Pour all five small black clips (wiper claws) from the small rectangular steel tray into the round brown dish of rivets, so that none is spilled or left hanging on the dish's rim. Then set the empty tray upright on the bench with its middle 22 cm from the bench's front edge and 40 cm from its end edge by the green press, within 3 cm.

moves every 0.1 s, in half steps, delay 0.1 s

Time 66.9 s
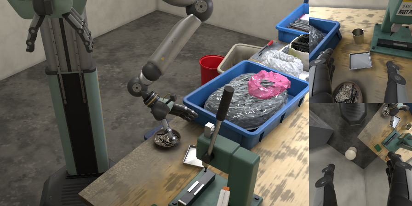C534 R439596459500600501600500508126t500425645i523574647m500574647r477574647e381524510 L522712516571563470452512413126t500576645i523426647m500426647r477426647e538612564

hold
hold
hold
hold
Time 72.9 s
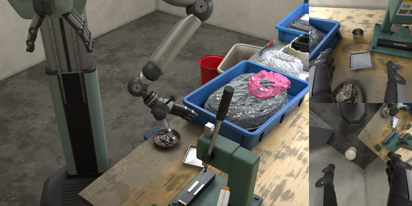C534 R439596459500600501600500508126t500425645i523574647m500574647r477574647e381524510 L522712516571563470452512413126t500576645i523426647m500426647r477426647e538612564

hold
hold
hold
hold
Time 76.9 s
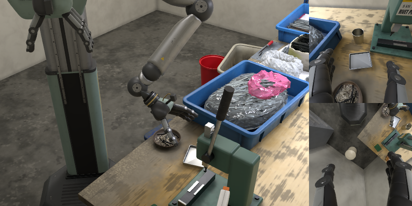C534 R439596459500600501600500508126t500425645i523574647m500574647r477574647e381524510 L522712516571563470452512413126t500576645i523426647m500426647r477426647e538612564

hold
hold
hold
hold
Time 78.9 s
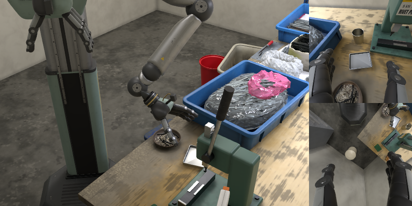C534 R439596459500600501600500508126t500425645i523574647m500574647r477574647e381524510 L522712516571563470452512413126t500576645i523426647m500426647r477426647e538612564

hold
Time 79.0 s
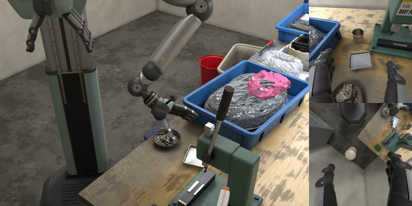C534 R439596459500600501600500508126t500425645i523574647m500574647r477574647e381524510 L522712516571563470452512413126t500576645i523426647m500426647r477426647e538612564

hold
hold
hold
hold
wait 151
done
